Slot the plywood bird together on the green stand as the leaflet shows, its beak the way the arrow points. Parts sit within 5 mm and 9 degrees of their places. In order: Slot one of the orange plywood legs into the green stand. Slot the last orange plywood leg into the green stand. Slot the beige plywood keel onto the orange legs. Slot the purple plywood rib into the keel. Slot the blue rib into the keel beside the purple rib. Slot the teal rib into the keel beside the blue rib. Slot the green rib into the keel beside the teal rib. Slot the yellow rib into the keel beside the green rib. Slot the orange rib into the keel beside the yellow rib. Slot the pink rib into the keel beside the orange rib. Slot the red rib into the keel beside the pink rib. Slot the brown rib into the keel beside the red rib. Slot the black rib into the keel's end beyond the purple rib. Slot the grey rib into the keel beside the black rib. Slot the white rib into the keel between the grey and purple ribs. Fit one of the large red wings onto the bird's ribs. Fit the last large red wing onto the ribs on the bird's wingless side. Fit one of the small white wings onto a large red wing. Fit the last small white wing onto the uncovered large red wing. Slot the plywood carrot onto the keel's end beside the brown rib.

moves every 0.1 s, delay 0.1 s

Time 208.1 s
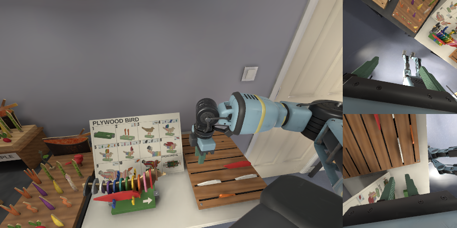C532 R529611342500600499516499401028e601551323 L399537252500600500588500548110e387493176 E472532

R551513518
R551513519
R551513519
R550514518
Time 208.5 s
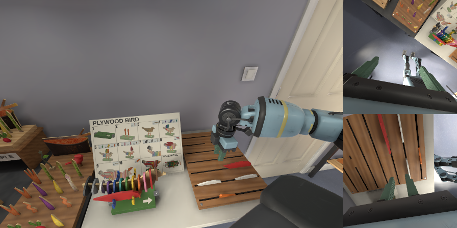C532 R551617350500600499516499401028e615552311 L399537252500600500588500548110e387493176 E472532

R549517518
R547521517
R541524515
R532527511
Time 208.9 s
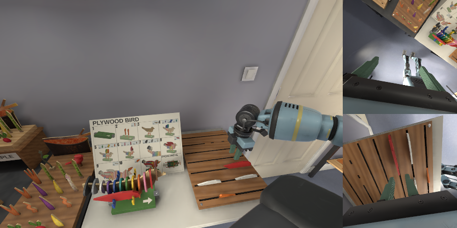C532 R572625357500600499516499401028e622553303 L399537252500600500588500548110e387493176 E472532

R521525507
R510521504
R503515502
R501509500
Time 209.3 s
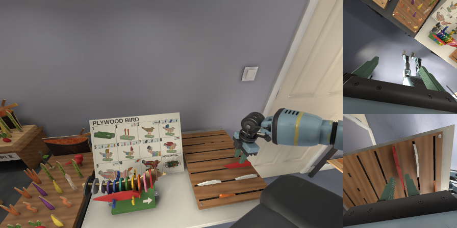C532 R580635360500600499516499401028e623554302 L399537252500600500588500548110e387493176 E472532

R500504500
R500502500
hold
hold
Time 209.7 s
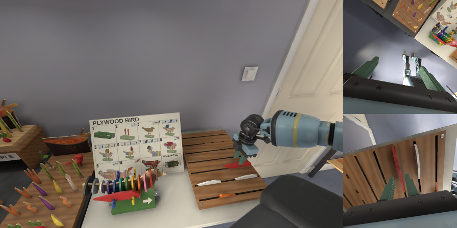C532 R580637360500600499516499401028e623554303 L399537252500600500588500548110e387493176 E472532

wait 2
R499505500
R498511500
R498514500
R498513500501500499500
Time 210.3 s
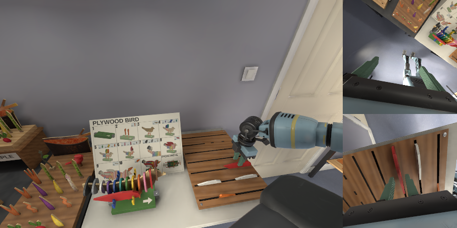C532 R580640360500600499515499401028e622555303 L399537252500600500588500548110e387493176 E472532

R499510500
R500506500500500500500
R501504500
hold
